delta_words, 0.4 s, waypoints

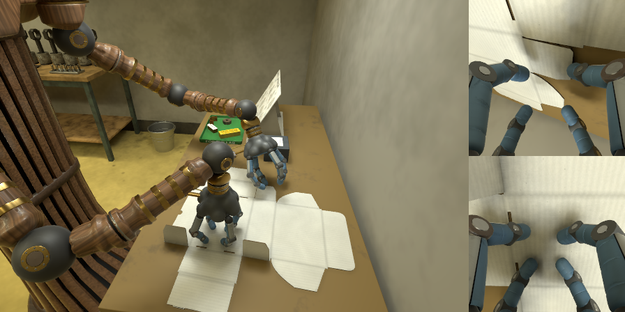R -54 642 537, -4 100 -2, 84 4 54, 57, tips 0 -45 176, 34 -1 174, 0 32 173, -34 -1 174. L 139 606 753, 34 79 -50, -42 61 67, 79, tips 0 52 180, 47 0 179, 0 -47 179, -47 0 179. Base. Camera 659, 0 55 84, 100 1 0

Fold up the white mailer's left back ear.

R right 2 down 16 away 2 tipaway 1 tipright 2 open 12t500500502i511501504m500512505r489501504 L left 8 up 28 near 14 tipnear 6 tipright 3 close 7t500493499i500500500m500500500r500500500 B500500500
